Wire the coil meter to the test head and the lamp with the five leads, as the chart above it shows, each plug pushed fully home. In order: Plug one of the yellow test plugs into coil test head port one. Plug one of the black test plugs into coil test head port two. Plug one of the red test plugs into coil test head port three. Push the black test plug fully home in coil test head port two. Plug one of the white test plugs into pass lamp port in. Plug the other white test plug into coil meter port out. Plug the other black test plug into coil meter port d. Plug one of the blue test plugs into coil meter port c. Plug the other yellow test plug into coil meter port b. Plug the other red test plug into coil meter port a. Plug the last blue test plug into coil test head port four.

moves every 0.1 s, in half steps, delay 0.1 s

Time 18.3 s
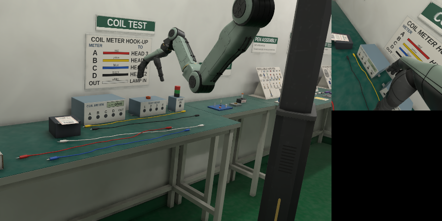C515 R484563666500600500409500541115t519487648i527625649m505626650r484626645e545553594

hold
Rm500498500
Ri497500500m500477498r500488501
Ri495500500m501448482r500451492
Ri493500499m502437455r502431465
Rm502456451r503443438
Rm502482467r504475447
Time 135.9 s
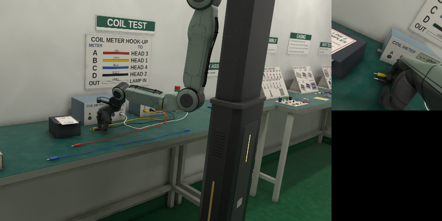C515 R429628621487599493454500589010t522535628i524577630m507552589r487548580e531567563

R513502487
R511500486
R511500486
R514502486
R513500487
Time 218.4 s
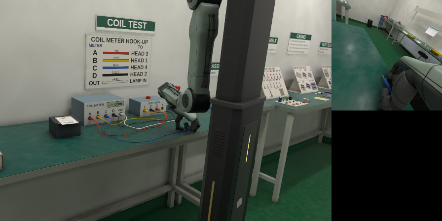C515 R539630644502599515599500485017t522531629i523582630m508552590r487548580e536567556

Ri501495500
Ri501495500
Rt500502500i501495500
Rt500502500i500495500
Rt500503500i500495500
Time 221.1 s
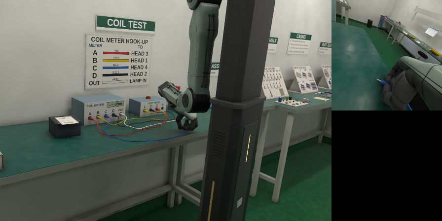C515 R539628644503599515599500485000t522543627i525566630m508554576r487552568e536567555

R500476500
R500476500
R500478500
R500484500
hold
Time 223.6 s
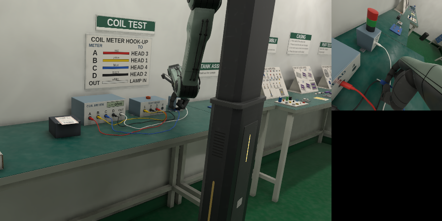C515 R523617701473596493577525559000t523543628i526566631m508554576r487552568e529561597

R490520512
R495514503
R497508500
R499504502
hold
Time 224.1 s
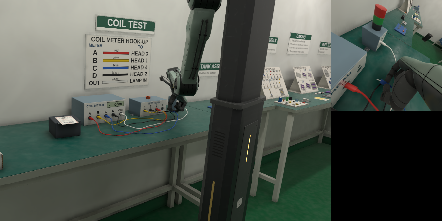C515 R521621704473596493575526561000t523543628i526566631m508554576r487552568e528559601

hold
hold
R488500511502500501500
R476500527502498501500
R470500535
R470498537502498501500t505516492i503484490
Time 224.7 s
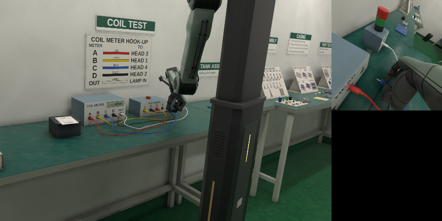C515 R518621707472596493575526561000t523543628i526566631m508554576r487552568e527558604

R475498531
R480498522
R486498514
R491500511
R492498509
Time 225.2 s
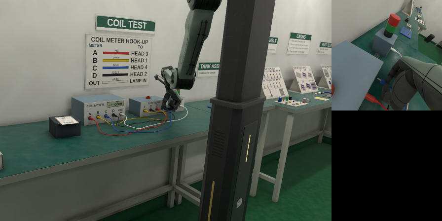C515 R512621714472596493574526562000t524542628i525566630m508554576r487552568e524554612

R492498507
R493500505
R495498506
R492498509
R488498511
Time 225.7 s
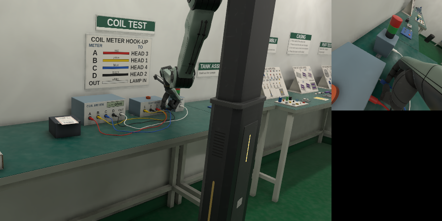C515 R511621716472596494574526562000t524542628i525566630m508554576r487552568e523552613

R487498513
R486498514
R485496516t502517491
R482496519
R481496518
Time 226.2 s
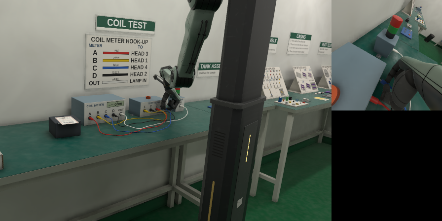C515 R510621716472596494575526561000t522542628i525566631m508554576r487552568e523552614

R481496518
R479496516
R479496514
R482498513
R491500511
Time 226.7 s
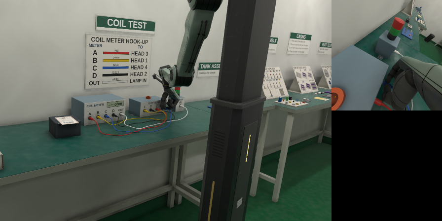C515 R508620718472596494575526561000t520543628i525567631m508554576r487552568e522551616

R494500511
R494500511
R492500509
R491502508
R489500507
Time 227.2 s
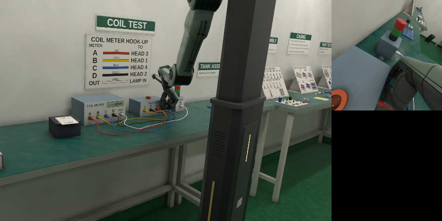C515 R508621719472596494574526562000t519543628i525567631m508554576r487552568e522550617

R488498506
hold
R492498507
R497498503
R503500497
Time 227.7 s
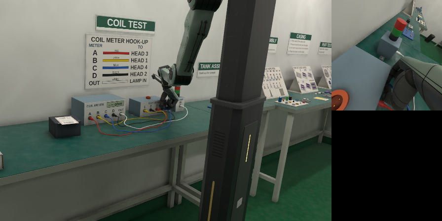C515 R507621719472596494574526562000t520543628i525567631m508554576r487552568e522550617

R505502494
R508500493
R508500493
hold
hold
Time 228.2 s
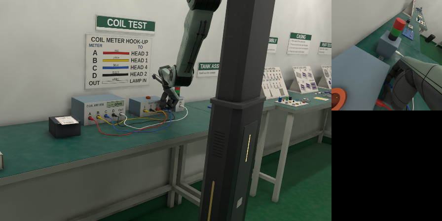C515 R508621718472596494574526562000t521543628i525566631m508554576r487552568e522551616

hold
hold
hold
hold
hold
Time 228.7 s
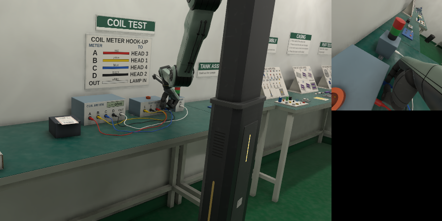C515 R509621718472596494574526562000t521543628i525566631m508554576r487552568e522551615

hold
R499502502
R499504504
R498502506
R496500505
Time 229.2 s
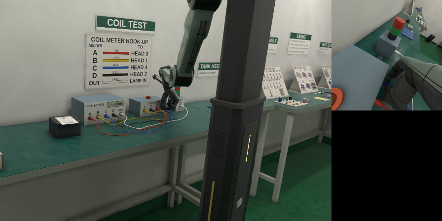C515 R509621718472596494574526562000t520543628i525566631m508554576r487552568e523551616

R495500506
R494500508
R491500508
R490498510
R492500509
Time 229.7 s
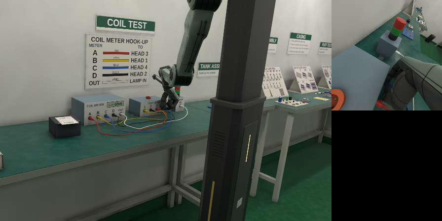C515 R508621719472596494574526562000t520543628i525566631m508554576r487552568e522550617

R492500509
R491500511
hold
R488500511
R488500511
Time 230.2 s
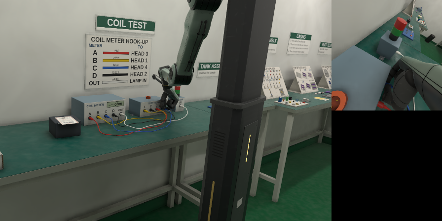C515 R508621719472596494574526562000t519543628i525566631m508554576r487552568e522550618

R487500513
R487498513
hold
hold
R492500509
R495500506
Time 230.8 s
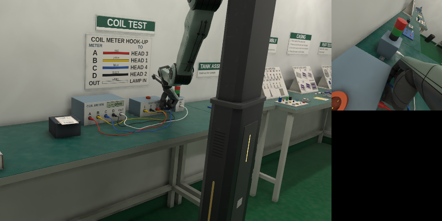C515 R508621720472596494574526562000t518543628i525566631m508554576r487552568e522549618

R497500503
R499500502
hold
hold
R499500502t504512494i503487492
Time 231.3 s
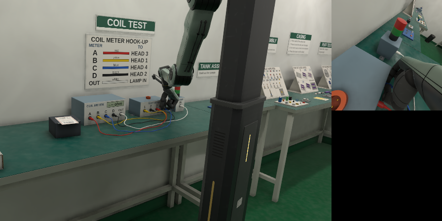C515 R508621719472596494574526562000t519543628i525566631m508554576r487552568e522550617

Rt501504498i501495497
Rt500499500i500501500
R500500497
R506500489502498501500t500499500i500501500
R512502479i500501500
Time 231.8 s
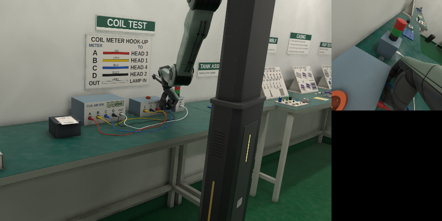C515 R508621719472596494574526562000t519541628i525567631m508554576r487552568e522550617

R513502477502498501500t500497500i499503500
R512502482502498501500t501495500i499507499m500499504r500498503
R506504489500498503500t502496500i499507499m500499507r500497507
Rt502499501i499503500m500500507r500497508
Rt502502501m500500507r500499507
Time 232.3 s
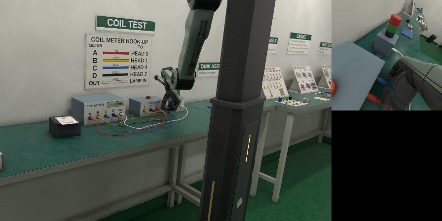C515 R511622715470595495573526564007t520537628i524574630m508553580r487550571e524554611

Ri500499500m500500506r500500505
Rm500499504r500500503
Rm500500503
Ri500498500
R500502500t500504500i500495500
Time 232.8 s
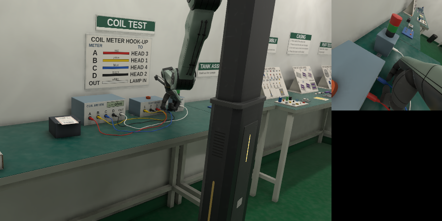C515 R511622715470595494572526564005t522539629i524574631m508552588r487549579e524554611

R498502499i501495500
R498502499t500504500i501495500
Rt500503500i501495500
Rt500503500i500495500
Rt500499499i500499499
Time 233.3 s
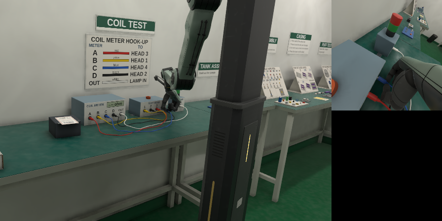C515 R510622715470595494572526564000t522543629i525568631m508553589r487549579e524554611

Rt501506496i501493496m500500499r500500499
Rt502513493i503487492m500500496r500500496
R500498500t503518491i504483490
R500494500m500500496r500500496
R495494503m500500496r500500497
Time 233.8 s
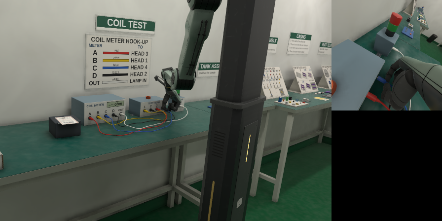C515 R511622714470595494573526564000t523546628i527565630m508553586r487549576e525554611

R495498503m500500496r500500497
R493498505m500500496r500501497
R491498508m500500496r500501497
R487496510
R486496512m500500497r500501497
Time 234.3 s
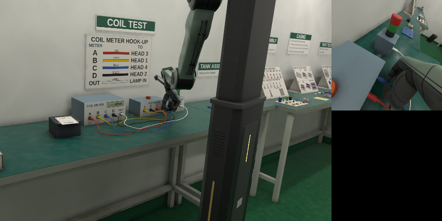C515 R510622715470595494573527563000t522546628i525565630m508553579r487550571e524554611

R484496510
R481494511m500501498r500501498
R484494513
R486494514
R487496513
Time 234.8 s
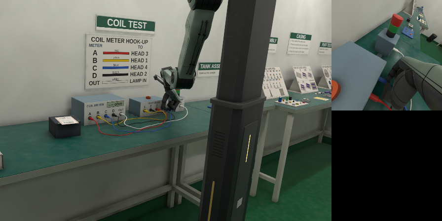C515 R510622715470595494573527563000t522547628i525566631m508554576r487551568e524553612

R491496511
R490496512
R488498511
R487498510
R485498509
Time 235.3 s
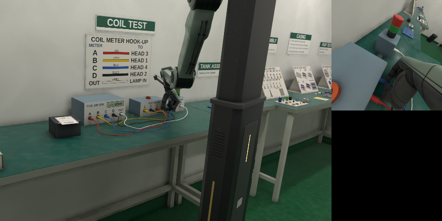C515 R509622716470595494573527563000t521547628i525566631m508554576r487551568e524553613

R482496509
hold
R484494510
R487494513
R491496508
R495496503
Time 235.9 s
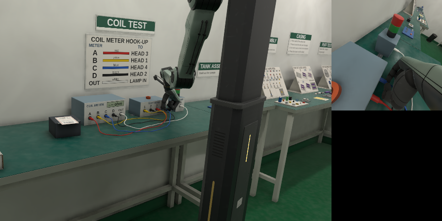C515 R509622716470595494573527563000t521547628i525566631m508554576r487551568e523553613

R499496502
R501498498
R503498497
R501498496
R501498496
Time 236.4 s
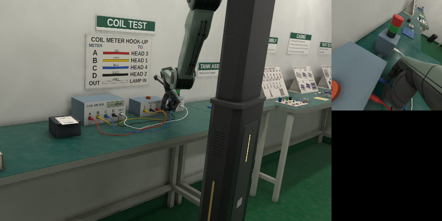C515 R510622716470595495572526564000t522546628i525565631m508554576r487551568e524554612

hold
hold
R499498502
R496498505r500501500
Rt501510494i502489493m500499503r500500502
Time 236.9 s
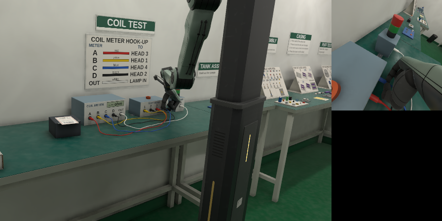C515 R510622716470595494572526564000t522546628i525565631m508554576r487551568e524553612

R497498500t501500499i501500498m500499507r500497507
R498500499t500493501i499508500m500497510r500498508
R503496497t500492501i499509500m499500510r500499507
R511478493501500498500t500493501i499508500r500500506
R521458484503500497500t500499500i500501500m500501503
